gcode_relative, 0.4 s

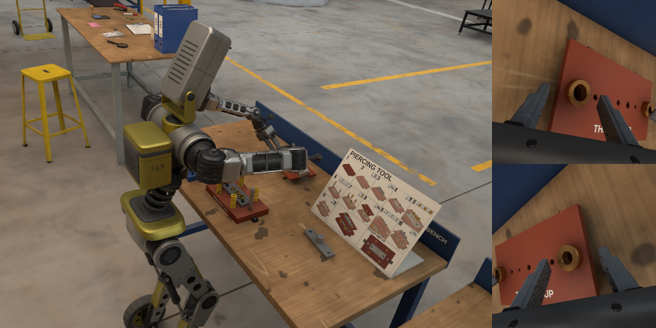R 649 -11 47, 54 35 -77, -10 -88 -47, 64. L 674 213 48, 45 -46 -76, -10 -88 47, 64. Base. Camera -527 -1165 1032, 51 69 -51, 83 -55 10

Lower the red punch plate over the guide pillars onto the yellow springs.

T1 G91 G1 X9.8 Y6.6 Z-13.7
T2 G91 G1 X8.5 Y-9.0 Z-14.2
